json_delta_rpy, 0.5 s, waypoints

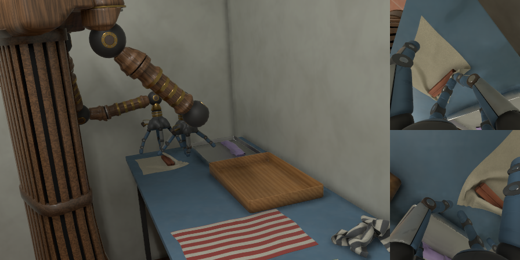R 595 44 73, 0 0 -100, 42 91 0, 21, tips 0 -20 179, 146 0 158, 0 21 179, -145 0 158. L 582 260 57, -8 -18 -98, 41 89 -20, 0, tips 0 9 180, 116 0 177, 0 -9 180, -116 0 177. Base. Camera -580 -1548 725, 59 76 -26, 77 -63 -8

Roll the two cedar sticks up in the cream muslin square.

{"right": {"position": {"x": -0.9, "y": -9.8, "z": 5.9}, "rotation": {"roll": 0.0, "pitch": 0.1, "yaw": 0.0}, "index": {"index_x": 0.0, "index_y": 0.0, "index_z": 0.2}, "middle": {"middle_x": 0.0, "middle_y": -0.1, "middle_z": 0.0}, "ring": {"ring_x": -0.3, "ring_y": 0.0, "ring_z": -0.3}}, "left": {"position": {"x": -10.5, "y": 5.0, "z": -19.3}, "rotation": {"roll": 1.4, "pitch": -0.4, "yaw": -0.5}, "thumb": {"thumb_x": 0.0, "thumb_y": -25.0, "thumb_z": -16.9}, "index": {"index_x": 0.9, "index_y": 0.0, "index_z": 0.2}, "middle": {"middle_x": 0.0, "middle_y": 34.9, "middle_z": -26.0}, "ring": {"ring_x": -0.4, "ring_y": 0.0, "ring_z": 0.5}}, "base": {"forward": -0.3, "left": -0.1, "turn_left": 0.0}}
